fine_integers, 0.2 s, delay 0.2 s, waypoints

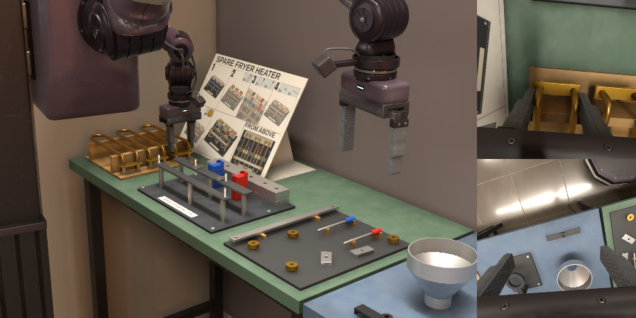R 355 -500 338, 0 0 -100, 0 100 0, 110. L 442 476 53, 0 0 -100, -99 -17 0, 53. Base. Camera -305 -1364 702, 43 84 -33, 89 -45 0
35531,-50035,33817,-20,-31386,-17,11000,44203,47573,5269,24014,-20210,-53,5259,0,0,0

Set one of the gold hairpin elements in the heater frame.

35516,-49986,33844,-19,-31398,-16,11000,44176,47564,5357,23953,-20292,1,4274,-1,-31,-3
